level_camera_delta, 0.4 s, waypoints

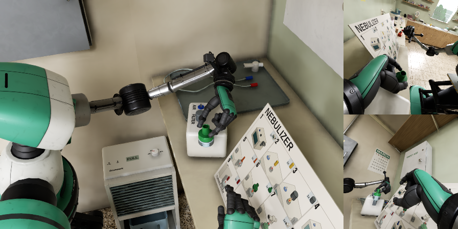R 78 675 497, -7 26 96, 27 -92 27, 29, tips 15 17 124, 15 77 125, 6 44 74, -10 40 66, -21 39 60. L 56 699 773, -64 63 -43, -55 1 84, 23, tips 15 -21 124, 15 -73 125, 6 -44 69, -10 -41 62, -22 -40 55. Base. Camera 867, -4 64 77, 100 7 0

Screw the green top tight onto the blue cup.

R500500500500500500499t500501500i500500500m500500501r500500500l501500500 L500495500500488500501t500500500i500500500m500500504r500500503l501500503
